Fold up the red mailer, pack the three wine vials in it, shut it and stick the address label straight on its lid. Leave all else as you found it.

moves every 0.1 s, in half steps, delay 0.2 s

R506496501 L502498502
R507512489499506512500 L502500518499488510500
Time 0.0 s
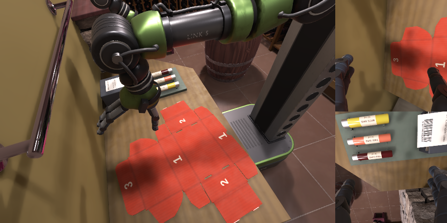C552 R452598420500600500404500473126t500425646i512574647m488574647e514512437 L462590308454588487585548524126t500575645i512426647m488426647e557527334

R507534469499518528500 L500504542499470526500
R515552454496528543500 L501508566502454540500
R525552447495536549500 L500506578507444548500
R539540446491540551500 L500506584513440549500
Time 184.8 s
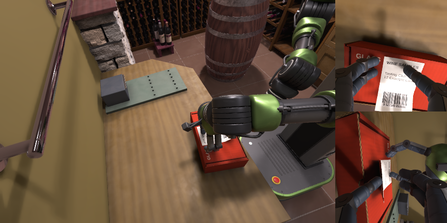C552 R538619322411529464472404492029t500476646i512522647m488522647e628581414 L517625314496600499477500597043t500530645i512471647m488469647e609568302

R511500487 Lt500503502
R507500491 Lm500503501
Lt500502501m500504500
Lt500502501
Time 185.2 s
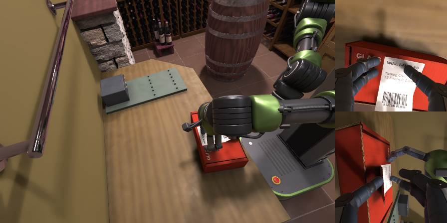C552 R540619319411529464472404493027t500477645i512522647m488522647e627581413 L517624314496600500477499597043t500531646i512472647m488470647e609568302

Lt500501501m500505500
hold
Lm500506500
Lt500500501
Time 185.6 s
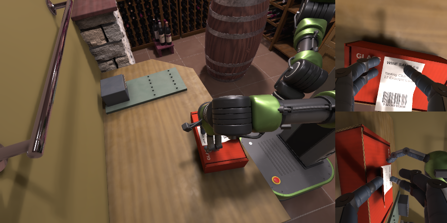C552 R540619319411529464472404493027t500477645i512522647m488522647e627581413 L517624314496600500477499597043t500531646i512472647m488470647e609568302

Lm500507499
R498502500
R496502500 Lt500500501
Lt500501500m500500499
Lm500497500
hold
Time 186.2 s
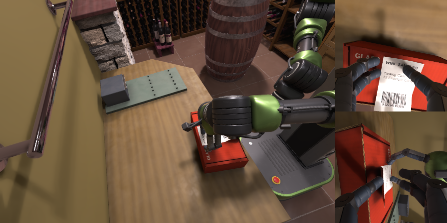C552 R540619319411529464472404493027t500477645i512522647m488522647e627581412 L517624314496600501477499597038t500529646i512472647m488476646e609568302

hold
Lm500498500
Lt500500501m500498501
R510500503 Lm500498501
R529500505 Lm500498501
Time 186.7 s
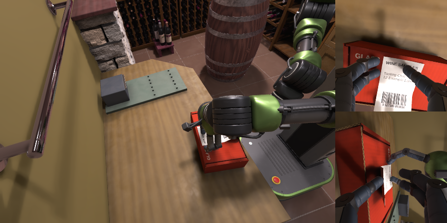C552 R540619319411529464472404493027t500477645i512522647m488522647e627581412 L517625314496600500477499597040t500530645i512472646m488473646e609568302

R547500507
R559500508
R550496513 L504508498m500497501
R530492521 L504492498
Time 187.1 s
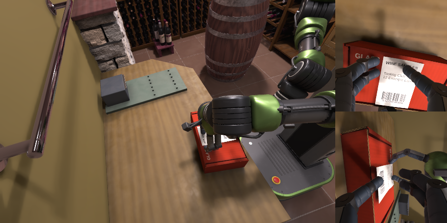C552 R544619319411529464472404493027t500477645i512522647m488522647e628581414 L517625314496600500477499597040t500529645i512472646m488473646e609568302

R511486527 L515484507498502498500i500501501
R501484530 L532482519498510498500i500501500m500498500
R497480532 L548482533498516500500t500499500m500501500
R497480534 L559488542500520500500t500499499i500500499
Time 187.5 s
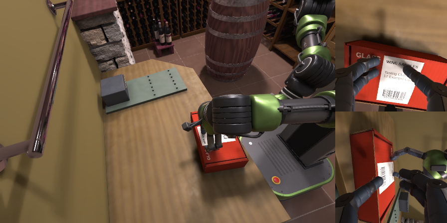C552 R549618322411529464472404493027t500477645i512522647m488522647e629581419 L517624314497600500477500597041t500530646i512472647m488471647e609569302

R497482534 L552498539500516500500
R495482535 L535510525500510500500i500499500
R493484535 L517520512
R491482535 L507526505m500500499
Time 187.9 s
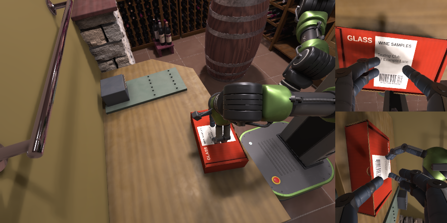C552 R548615328411529464472404493027t500477645i512522647m488522647e632580423 L525622320496600499486500599040t500529645i512472646m488472647e615572304

R493482535 L502522502
R495482535 L502514500
R495484535 L502502500
R493482533 L502484500
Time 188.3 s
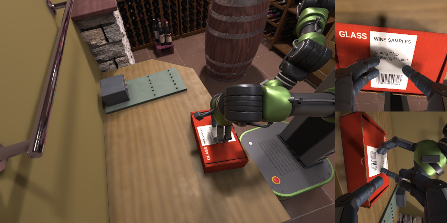C552 R547612333411529464472404493027t500477645i512522647m488522647e634579426 L526625321496600499487500599040t500529645i512472646m488472646e617572304

R491484533 L522476502t500501501m500501501
R493482533 L557478506
R495482535 L571492509
R497480534 L559508508
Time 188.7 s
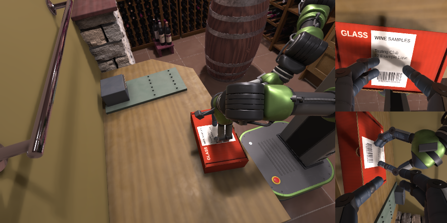C552 R545610338411529464472404493027t500477645i512522647m488522647e637579429 L527623321497600499487500599040t500529646i512472647m488472647e617573304

R495480535 L533518505
R493482533 L512526501
R491484533 L502524500
R493482535
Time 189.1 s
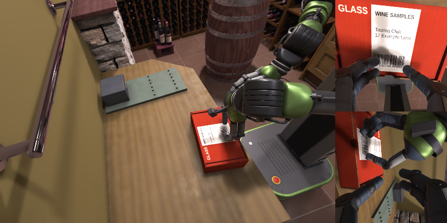C552 R545607344411529464472404493027t500477645i512522647m488522647e641578431 L536624322496600499487500599040t500530646i512472647m488472647e626576305

R495484529 L502512500
R498490518
Lm500499500
Lt500500499
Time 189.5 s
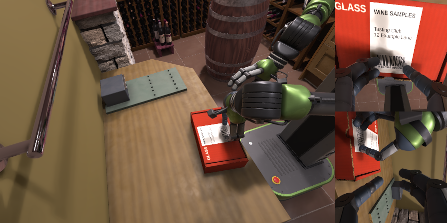C552 R544604349411529464472404493027t500477645i512522647m488522647e644577432 L536625322496600500487500599040t500529646i512472647m488472647e626576305

Li500501500
hold
Lt500499500
L502498500t500497500i500502500m500502500
L502472498t500493499i500505499m500505499
L504450481500500502500t500489497i500509498m500508498
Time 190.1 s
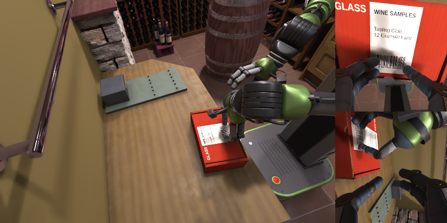C552 R544604349411529464472404493027t500477645i512522647m488522647e645576433 L536625322496600499487500599041t500530645i512472646m488472646e626576305

L506432455501500508500t500502501i500499501m500498501
L512434424499500512500i500496501
L516444398498500516500
L518456380496500519500m500498500
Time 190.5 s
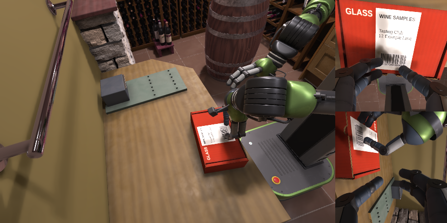C552 R543604349411529464472404493027t500477645i512522647m488522647e645577433 L536620320495600499487500599028t500522643i512477645m488477645e626576304

L515462370496500521500
L517466366496500521500
L517466366496500521500
L517466368496500521500
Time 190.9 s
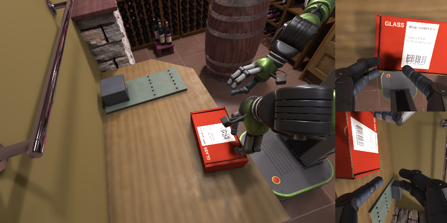C552 R543604349411529464472404493027t500477645i512522647m488522647e645576433 L538612302486599498487500599039t500529646i512472646m488472647e630577300

L517466368496500521500
L515472390496500519500
L511480427497500512500
hold
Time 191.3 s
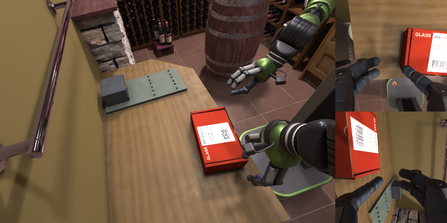C552 R543604349411529464472404493027t500477645i512522647m488522647e645576433 L539607281474597497488500599039t500529646i512472646m488472646e633578295

hold
hold
hold
hold
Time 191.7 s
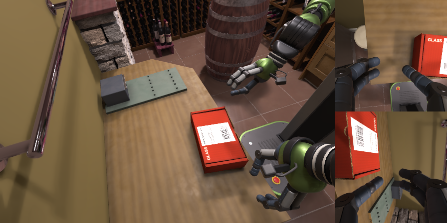C552 R543604349411529464472404493027t500477645i512522647m488522647e645576433 L540604272469595497488500599039t500529646i512472646m488472646e633578293

hold
hold
hold
hold
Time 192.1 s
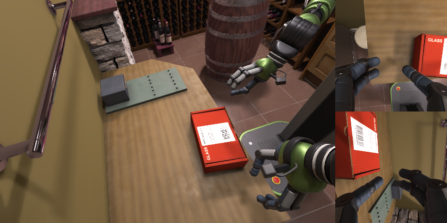C552 R543604349411529464472404493027t500477645i512522647m488522647e645576433 L540604272469595496488500599039t500529646i512472646m488472646e633578293

hold
hold
hold
hold
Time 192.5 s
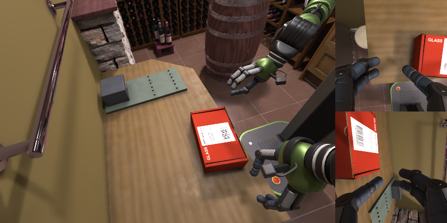C552 R543604349411529464472404493027t500477645i512522647m488522647e645576433 L540604272469595496488500599039t500529646i512472646m488472646e633578293

done
